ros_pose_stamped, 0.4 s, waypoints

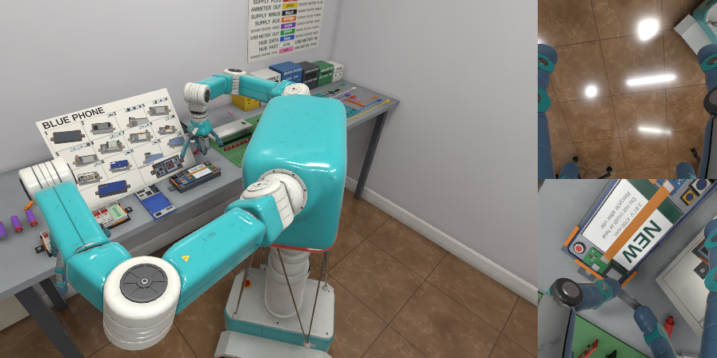R 376 -151 92, 0 0 -100, 75 -66 0, 20, tips 0 -17 123, 77 0 122, 0 17 123, -79 0 121. L 422 412 156, 0 0 -100, 0 -100 0, 126, tips 0 73 123, 73 0 123, 0 -73 123, -73 0 123. Base. Camera -12 762 729, 11 -78 -62, -98 -19 6
right_pose: {position: {x: 0.3762, y: -0.1512, z: 0.0921}, orientation: {x: -0.912, y: -0.410, z: -0.002, w: 0.001}}
right_gripper: {position: 0.0204}
right_thumb: {thumb_x: 0.0000, thumb_y: -0.0170, thumb_z: 0.1232}
right_index: {index_x: 0.0774, index_y: 0.0000, index_z: 0.1215}
right_middle: {middle_x: 0.0000, middle_y: 0.0168, middle_z: 0.1233}
right_ring: {ring_x: -0.0791, ring_y: 0.0000, ring_z: 0.1206}
left_pose: {position: {x: 0.4224, y: 0.4121, z: 0.1556}, orientation: {x: -1.000, y: 0.000, z: 0.000, w: 0.000}}
left_gripper: {position: 0.1261}
left_thumb: {thumb_x: 0.0000, thumb_y: 0.0727, thumb_z: 0.1231}
left_index: {index_x: 0.0728, index_y: 0.0000, index_z: 0.1231}
left_middle: {middle_x: 0.0000, middle_y: -0.0728, middle_z: 0.1231}
left_ring: {ring_x: -0.0728, ring_y: 0.0000, ring_z: 0.1231}
base: {forward: 0.0000, left: 0.0000, turn_left: 0.000}

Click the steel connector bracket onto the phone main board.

right_pose: {position: {x: 0.3991, y: -0.0699, z: 0.0680}, orientation: {x: -0.896, y: -0.443, z: -0.002, w: 0.003}}
right_gripper: {position: 0.0055}
right_thumb: {thumb_x: 0.0000, thumb_y: -0.0045, thumb_z: 0.1172}
right_index: {index_x: 0.0771, index_y: 0.0000, index_z: 0.1217}
right_middle: {middle_x: 0.0000, middle_y: -0.0004, middle_z: 0.1140}
right_ring: {ring_x: -0.0788, ring_y: 0.0000, ring_z: 0.1207}
left_pose: {position: {x: 0.4224, y: 0.4121, z: 0.1555}, orientation: {x: -1.000, y: 0.000, z: 0.000, w: 0.000}}
